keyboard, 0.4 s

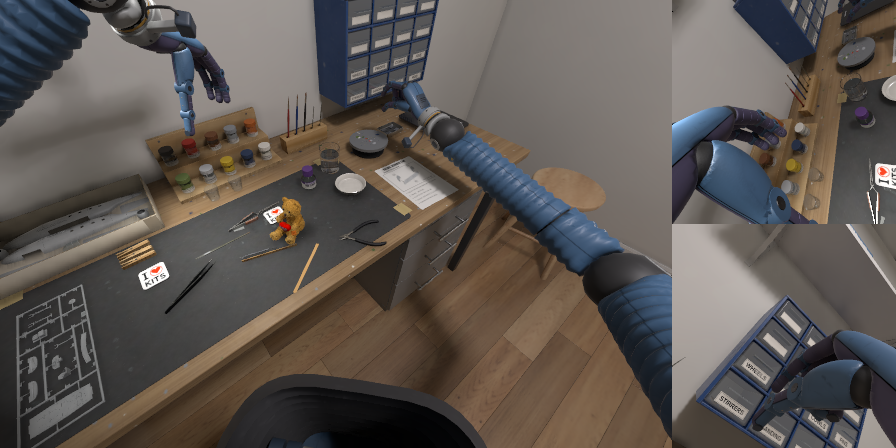R 147 372 854, -55 36 75, -17 -93 32, 15, tips 16 18 145, 15 61 142, 6 36 80, -9 32 71. L -250 235 506, 0 100 0, -14 0 -99, 116, tips 15 27 139, 23 -111 142, 6 -111 142, -10 -112 137. Camera 527, -1 74 67, 100 2 0

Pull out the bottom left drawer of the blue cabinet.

R> a34 f4 w47 i8 q2 j3 x2 thumb 0 -3 0 index 0 -1 0 middle 1 -1 0
